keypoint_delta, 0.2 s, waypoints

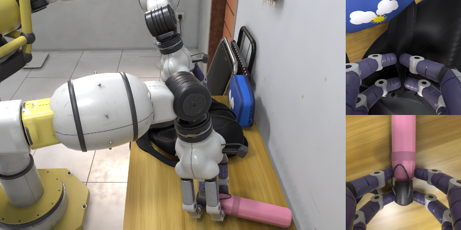R 104 713 542, 22 97 -6, -26 0 -96, 41, tips 30 -32 233, 29 35 233, -29 31 230, -29 -30 230. L 81 702 950, 35 93 -13, -35 0 -94, 2, tips 30 2 228, 29 -25 229, -29 -16 223, -29 13 223. Camera 741, 0 61 79, 100 0 0

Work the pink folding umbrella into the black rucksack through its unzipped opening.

R501503499493500487501500516t500528489i500457482m500474490r500525491 L500488500502500504498500496t500488494i500516494m500515493r500485493
